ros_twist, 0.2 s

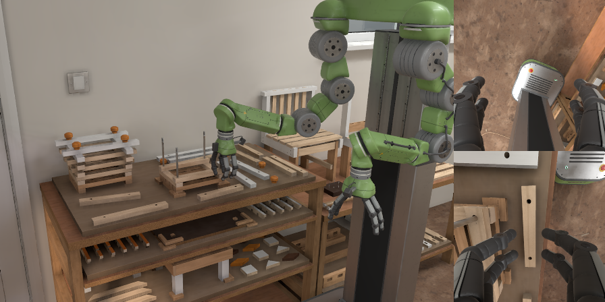R 427 -346 110, 1 -7 -100, -6 100 -7, 36, tips 19 -26 146, 18 26 146, -18 26 147, -18 -26 147. L 265 191 110, 0 0 -100, 34 -94 0, 126, tips 18 74 147, 18 -74 147, -18 -74 147, -18 74 147. Base. Camera 1238 1080 770, -47 -82 -33, -87 50 1

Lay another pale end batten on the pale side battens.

right_twist: {linear: {x: -0.024, y: 0.022, z: -0.008}, angular: {x: 0.00, y: 0.00, z: 0.00}}
right_gripper: {position: 0.036}
right_thumb: {thumb_x: 0.000, thumb_y: 0.000, thumb_z: 0.000}
right_index: {index_x: 0.000, index_y: 0.000, index_z: 0.000}
right_middle: {middle_x: 0.000, middle_y: 0.000, middle_z: 0.000}
right_ring: {ring_x: 0.000, ring_y: 0.000, ring_z: 0.000}
left_twist: {linear: {x: 0.000, y: 0.000, z: 0.000}, angular: {x: 0.00, y: 0.00, z: 0.00}}
left_gripper: {position: 0.126}
left_thumb: {thumb_x: 0.000, thumb_y: 0.000, thumb_z: 0.000}
left_index: {index_x: 0.000, index_y: 0.000, index_z: 0.000}
left_middle: {middle_x: 0.000, middle_y: 0.000, middle_z: 0.000}
left_ring: {ring_x: 0.000, ring_y: 0.000, ring_z: 0.000}
cmd_vel: {linear: {x: 0.000, y: 0.000}, angular: {z: 0.00}}
